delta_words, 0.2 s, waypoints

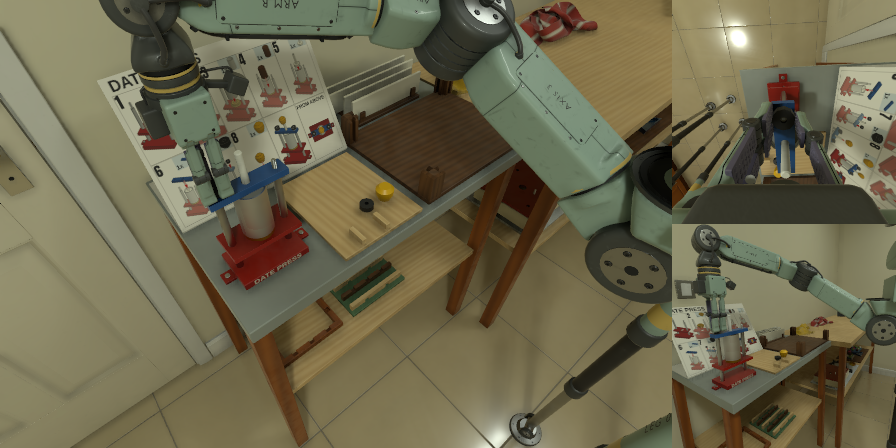R -193 362 416, 0 100 0, -58 0 82, 28. Base. Camera 575, -3 74 67, 100 4 0

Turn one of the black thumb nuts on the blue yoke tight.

R up 1 away 1 cw 1 close 28 B500500500
